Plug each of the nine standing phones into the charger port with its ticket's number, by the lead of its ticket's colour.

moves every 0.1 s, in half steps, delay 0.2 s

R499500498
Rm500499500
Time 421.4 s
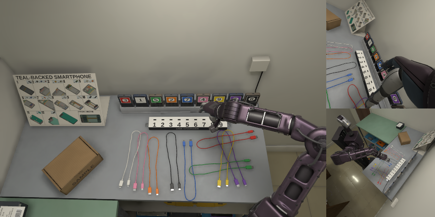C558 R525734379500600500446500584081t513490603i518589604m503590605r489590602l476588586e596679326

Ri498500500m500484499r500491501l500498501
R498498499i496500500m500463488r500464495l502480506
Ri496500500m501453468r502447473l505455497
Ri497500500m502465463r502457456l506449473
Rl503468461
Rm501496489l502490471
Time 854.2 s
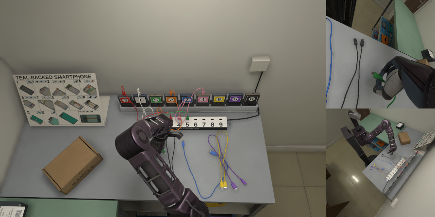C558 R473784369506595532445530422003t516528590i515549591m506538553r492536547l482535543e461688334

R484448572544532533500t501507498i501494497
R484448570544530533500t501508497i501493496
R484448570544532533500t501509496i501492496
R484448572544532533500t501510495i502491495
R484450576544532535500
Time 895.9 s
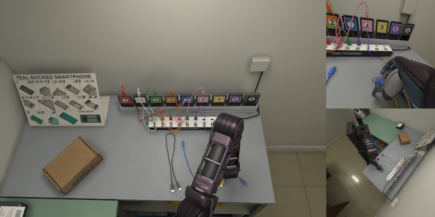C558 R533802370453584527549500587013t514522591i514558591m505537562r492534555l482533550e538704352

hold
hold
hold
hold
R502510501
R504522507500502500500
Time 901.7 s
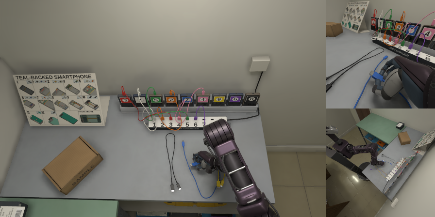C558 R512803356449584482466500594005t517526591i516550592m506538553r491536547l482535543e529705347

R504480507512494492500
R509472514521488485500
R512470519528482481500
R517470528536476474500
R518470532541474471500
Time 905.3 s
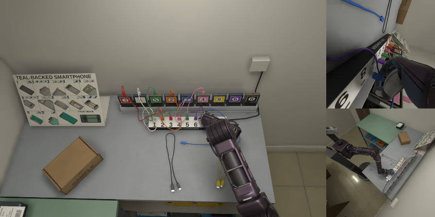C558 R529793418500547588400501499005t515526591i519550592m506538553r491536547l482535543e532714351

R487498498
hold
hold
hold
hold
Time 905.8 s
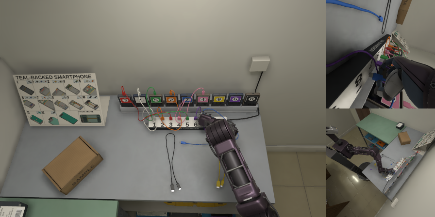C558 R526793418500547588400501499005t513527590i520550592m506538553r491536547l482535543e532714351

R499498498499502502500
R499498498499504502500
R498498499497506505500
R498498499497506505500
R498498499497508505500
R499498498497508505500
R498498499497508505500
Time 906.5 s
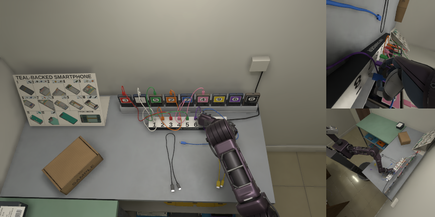C558 R526793418501548588400499502005t513527590i520550592m506538553r491536547l482535543e532713351

R498498501497508505500
R496498501497506505500
R496498501497506505500
R496498501497508505500
R496498501497508505500
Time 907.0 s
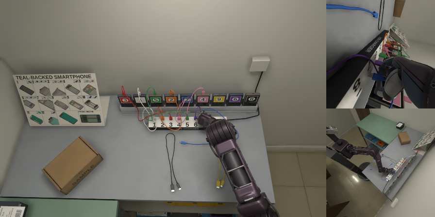C558 R526793418504551586401494508005t513527591i521549592m506538553r491536547l482535543e532712351

hold
hold
R492498502502504501500
R491500505502506501500
R491502505
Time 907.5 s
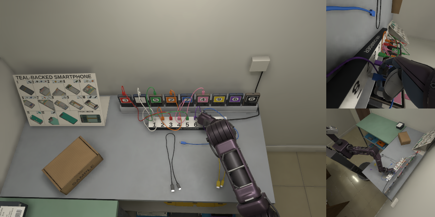C558 R526793418506552585401491512005t513526591i521549592m506538553r491536547l482535543e532712351

R491506505
R494508506
R494510506
hold
hold
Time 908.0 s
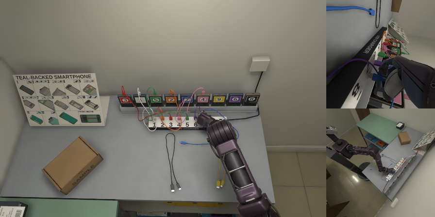C558 R525793418507552585401490514005t513526591i520548592m506538553r491536547l482535543e532713351

hold
R503494503499504498500
R513484502
R516488504
R514500498
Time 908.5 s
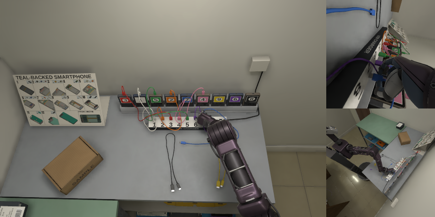C558 R526794418508552585402490515005t513526591i520548592m506538553r491536547l482535543e532713351

R503504495502502499500
R491504497
R480502498
R480500498
R485498498
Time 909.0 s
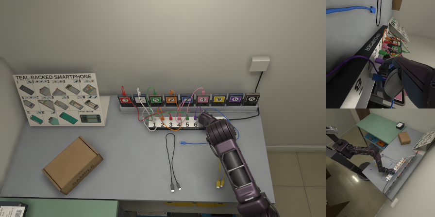C558 R527794418509552585402491516005t513526591i520549592m506538553r491536547l482535543e532712351

hold
hold
R487500500
R484500501
R484502501
R486504502
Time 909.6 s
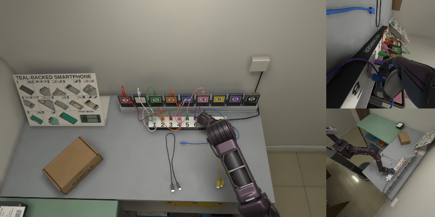C558 R526793418509552585402491516005t513525591i520548592m506538553r491536547l482535543e532712350

R486508502
R488510502499502498500
hold
hold
hold
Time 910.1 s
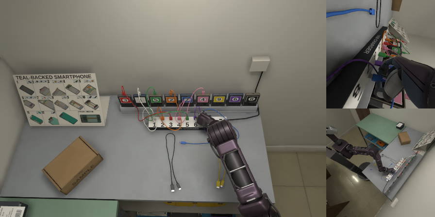C558 R525794417508552585402491515005t513525591i520547592m506538553r491536547l482535543e532713351

hold
R492504500500502506500t505524485i500482486m500500501l500500501
R495504497501502510500t507532475i501475476r500500501
R496504499t508534472i503474473
R494506502501502504500i506473471r500501500l501500500
R494508502i507472470m500500499r500500499
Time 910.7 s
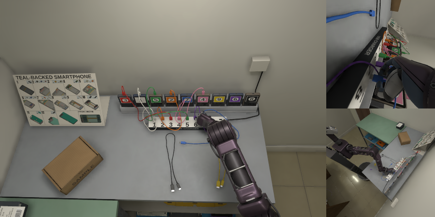C558 R525795417507553585402488515005t511525591i517548593m506538553r491536547l481535543e532713351

R492510502t510533472
R492510502
hold
hold
hold
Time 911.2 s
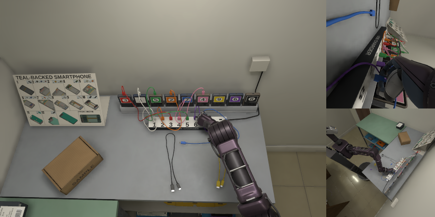C558 R526795417506552585402486516004t509528591i515551593m506538553r492536547l482535543e533714352

hold
R492502500t511530474i508470471
R492496500t511527479i507472476l500500499
R492492500t510524483i506475481r500501499
R492488500t509521486i505477484
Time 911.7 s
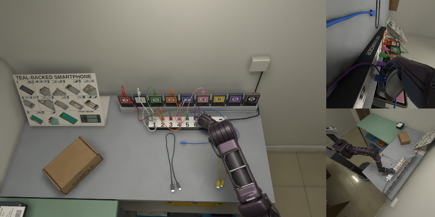C558 R526795417506552585402486516004t508528591i515551593m506538553r492536547l482535543e533715352

R493490498t508520488i504479486
Rt507519489i504480487
Rt507518490i504481488
Rt506518490i503482488
R499498498i504483489
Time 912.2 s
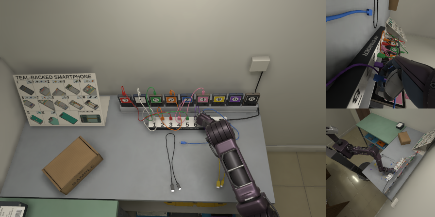C558 R524794417506552585402486516005t510527591i515550593m506538553r492537546l482535542e532713351

Rt504518490i503483489
Rt504518491
Ri503484490
Rt503517491
hold
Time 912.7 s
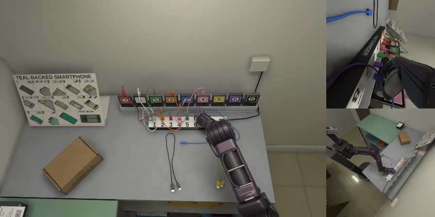C558 R524794417507552585402486516005t513526591i516549593m506538553r492537546l482535542e532713351

Ri502484490
hold
R501498498502498499500
R505496496501494498500
R510496497503490495500
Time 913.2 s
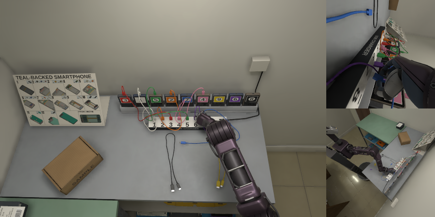C558 R524794417507552585402486516005t513526592i516549593m506538553r492537546l482535542e532713351

R511494496504488493500
R513492496503486491500
R513490496503484491500
R513492496503484489500
R513494496505486490500
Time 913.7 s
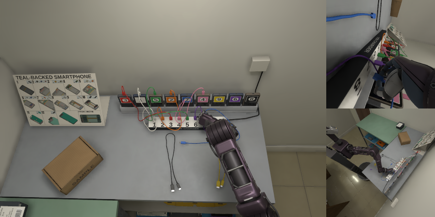C558 R527792417501550587401491507005t513526592i516549593m506538553r492537546l482535542e532713351

R511500496503488491500
R506510498503492495500
R499516498
R491512499
R484504496e507498502
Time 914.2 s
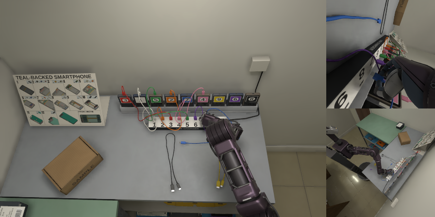C558 R529793417496548588400498496005t513526592i516549593m506538553r492537546l482535542e532714351

R480498498
R482498497
R489498499
hold
hold
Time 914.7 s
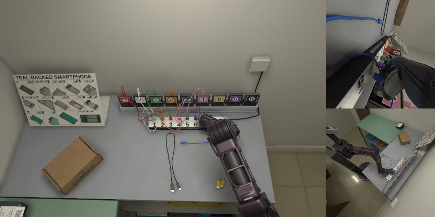C558 R526794417496548588400498497005t513526592i516549593m506538553r492537546l482535542e533714352

R501498498
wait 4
R499498498503496495500
R500498500504494493500
R500500500
R499502498
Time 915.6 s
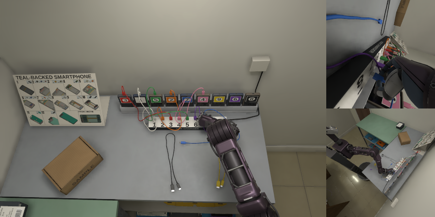C558 R526794417496547588400500495005t513526592i516549593m506538553r492537546l482535542e533714351

R499504498
R499506498
hold
hold
hold
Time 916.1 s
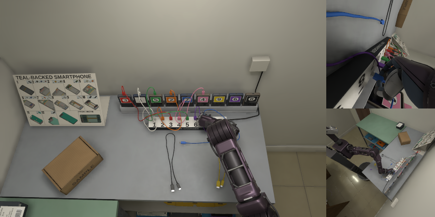C558 R526795417495546588400501494005t513526592i515549593m506538553r492537546l482535542e533715352

hold
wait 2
R501500491499500504500t505524485i505478483m500500501r500499501l500500501
R504500486499500511500t507532474i507471472
R505502488500500515500t507534471i508470469
R504506493500500515500
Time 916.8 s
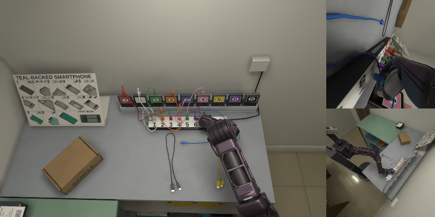C558 R526795417494547588400499494005t513526592i515549593m506538553r492536547l482535543e533715352

R503508497500500515500i509469468m500500499
R503510497500500513500t509529473
R501510498501500510500
R501512498
hold
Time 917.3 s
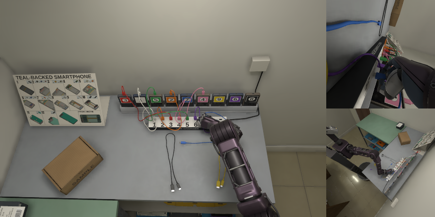C558 R527796416489545589401488494001t509533589i514555593m506538553r492536547l481535543e536718354

hold
Rt511526477
hold
hold
R501508498
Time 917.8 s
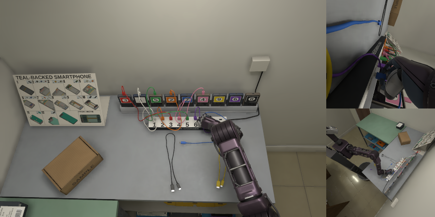C558 R527796416488544589401486494001t509534589i514556593m506538553r492536547l481535543e537720354

R503508497
R503510497498506501500
R503512497498512501500
R501514496498514499500
hold
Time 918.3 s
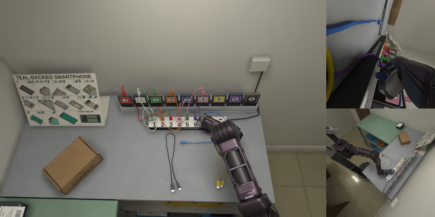C558 R527797416490545589401485496000t508535589i514557593m506538553r492536547l481535543e537720354

R503512497499490498500
R503510497499476498500
R503510497
R503510495499494498500
hold
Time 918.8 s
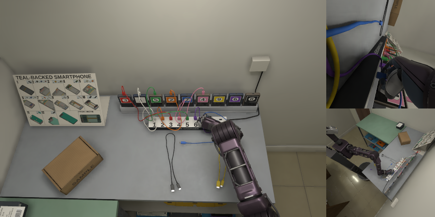C558 R527798416486545588401486492000t508535588i514558593m506538553r492536547l481535543e537721355

hold
R501502496
R499494498
hold
R499496498500500500500
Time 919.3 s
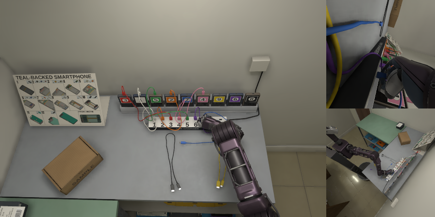C558 R527798416486545588401486492000t508536588i514558593m506538553r492536547l481535543e538721355

R499496496
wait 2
R501500496
R501504498
R503506497
R503508497
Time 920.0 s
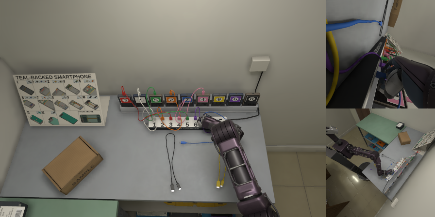C558 R528797416487545588401486492000t510535588i514558592m506538553r492536547l481535543e537721354

R503512497
R503514497
hold
hold
hold
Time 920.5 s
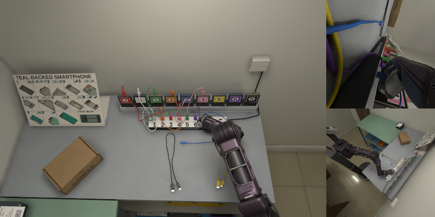C558 R528798416486544589401485492000t508536588i514558592m506538553r492536547l481535543e538722355

R501502498
R499496498
R499494498
hold
hold
hold
